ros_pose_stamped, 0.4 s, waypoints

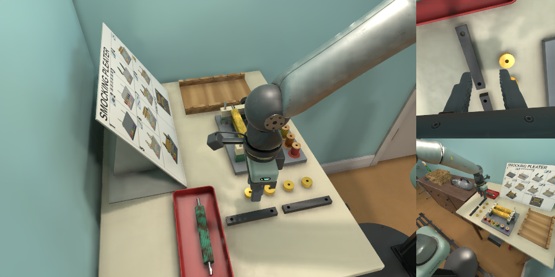R 585 -69 84, 0 0 -100, -17 -98 0, 35. Camera 761 275 612, -15 -69 -71, -98 22 -1
pose: {position: {x: 0.5854, y: -0.0689, z: 0.0844}, orientation: {x: 0.996, y: -0.087, z: 0.000, w: 0.002}}
gripper: {position: 0.0352}

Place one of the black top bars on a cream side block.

pose: {position: {x: 0.5960, y: -0.0452, z: 0.0640}, orientation: {x: 1.000, y: -0.002, z: 0.002, w: 0.000}}
